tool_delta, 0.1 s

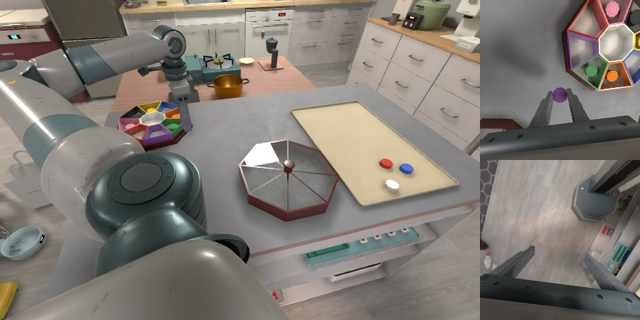R 526 242 -250, 0 100 0, -47 0 88, 128. L -185 442 632, 1 100 -1, -39 1 92, 35. Base. Head 62 44. Camera 536, 0 70 72, 100 0 0

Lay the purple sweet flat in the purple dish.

R500500500 L566548499499501500498 B500500500
